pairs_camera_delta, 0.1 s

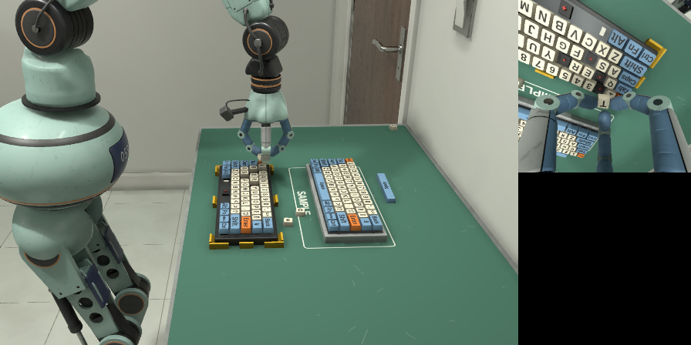R 15 -32 1171, 1 89 45, 1 -45 89, 17, tips 0 -19 133, 14 9 133, -12 7 132. Base. Camera 540, 0 -90 -43

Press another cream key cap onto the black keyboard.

position x=-10 y=+29 z=-46 rotation rx=-0.5 ry=+14.2 rz=+6.9 grip=-3 thumb thumb_x=+0 thumb_y=+1 thumb_z=-1 index index_x=-1 index_y=-2 index_z=-1 middle middle_x=-1 middle_y=+0 middle_z=+0 | base forward=+0 left=+0 turn_left=+0.0
